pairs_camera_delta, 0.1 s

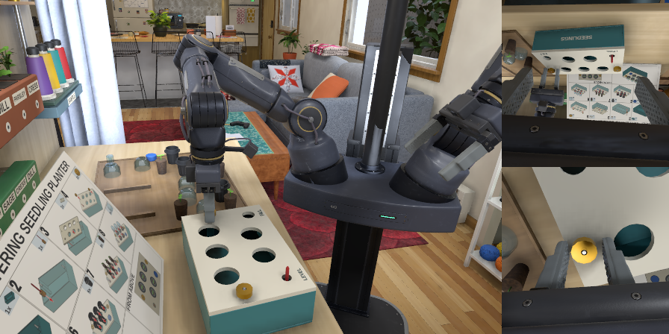R -89 96 774, -2 92 40, 9 40 -91, 35. L 315 -16 635, -69 68 25, 8 41 -91, 110. Base. Camera 1364, 2 -91 -41

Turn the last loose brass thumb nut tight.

R: position x=+0 y=+0 z=+1 rotation rx=+0.4 ry=-24.6 rz=-10.9 | L: position x=+0 y=+0 z=+0 | base forward=+0 left=+0 turn_left=+0.0
